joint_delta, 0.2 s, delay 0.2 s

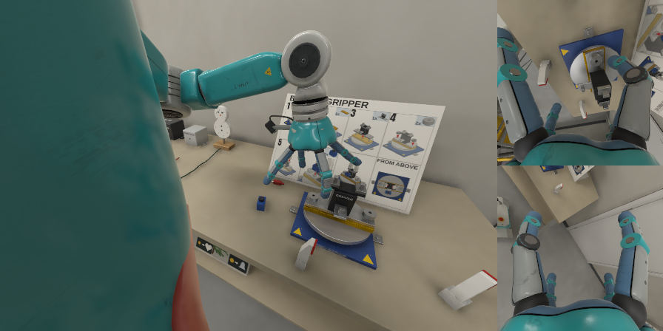R joints 1 63 43 135 -78 90 -101, 329 -370 432, 57 50 -66, 73 -67 13, 126, tips 0 -73 123, 72 0 123, 0 72 123, -72 0 123. L joints 26 51 -32 123 -121 93 119, 381 254 160, 15 -17 -97, 44 89 -9, 100, tips 0 57 123, 96 0 108, 0 -57 123, -95 0 110. Torso joints 605. Base. Head 60 33. Camera 121 77 370, 42 72 -54, 86 -51 0

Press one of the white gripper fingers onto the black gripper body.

R500500500500500500501500r500500500 L486499413603450444326473t500490500i500500500m500518500r499500499 B500500500 E499500
